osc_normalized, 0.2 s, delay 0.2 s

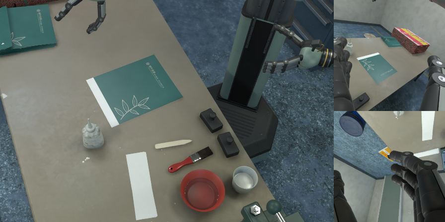R 589 -510 542, 50 -2 -86, -26 95 -18, 83, tips 0 -91 136, 23 10 147, 0 10 147, -23 10 146. L 398 53 494, 6 -100 -7, -96 -7 26, 126, tips 0 76 145, 23 -74 147, 0 -74 147, -23 -74 147. Camera 1350 3 1425, -53 -16 -83, -36 93 5

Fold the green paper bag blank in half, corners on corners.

[0.014, 0.018, -0.101, 0.027, 0.009, -0.089, -0.30, 0.000, 0.000, 0.000, 0.000, 0.000, 0.000, 0.000, 0.000, 0.000, 0.000, 0.000, 0.000, 0.000, 0.000, 0.000, 0.000, 0.000, 0.000, -1.00, 0.000, 0.000, 0.000, 0.000, 0.000, 0.000, 0.000, 0.000, 0.000, 0.000, 0.000, 0.000]
